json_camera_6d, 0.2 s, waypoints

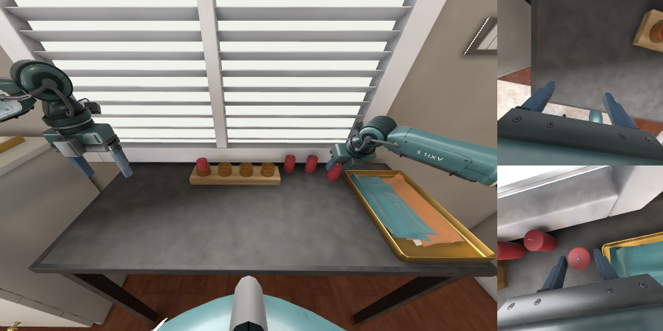R 322 5 602, 1 43 90, 100 0 -1, 50. L -357 15 419, 1 78 62, 100 0 -1, 90. Base. Head 0 38. Camera 436, 0 -79 -62
{"right": {"position": [0.322, 0.005, 0.602], "rotation": [0.008, -0.902, 0.431, 1.000, 0.004, -0.009], "gripper": 0.050}, "left": {"position": [-0.357, 0.015, 0.419], "rotation": [0.008, -0.623, 0.782, 1.000, -0.001, -0.011], "gripper": 0.090}, "base": [0.000, 0.000, 0.000], "head": [0.000, 0.664]}

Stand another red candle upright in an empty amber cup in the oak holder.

{"right": {"position": [0.322, 0.005, 0.601], "rotation": [0.008, -0.902, 0.432, 1.000, 0.004, -0.009], "gripper": 0.046}, "left": {"position": [-0.357, 0.015, 0.419], "rotation": [0.008, -0.623, 0.782, 1.000, -0.001, -0.011], "gripper": 0.090}, "base": [0.000, 0.000, 0.000], "head": [-0.003, 0.665]}
